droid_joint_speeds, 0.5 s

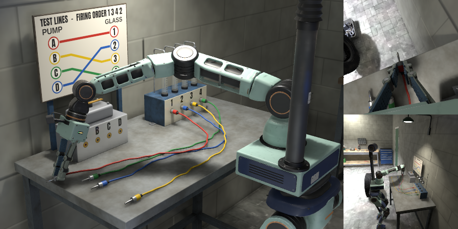R joints -9 76 67 62 -58 55 -21, 560 497 896, 5 39 -92, 99 -13 0, 17. Torso joints 371. Base. Camera -641 1307 1627, 62 -70 -35, -75 -66 0

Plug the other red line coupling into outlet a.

[-0.01, -0.39, -0.18, 0.39, -0.03, -0.16, 0.98, 1.00, 0.001, 0.000, 0.000, 0.000]
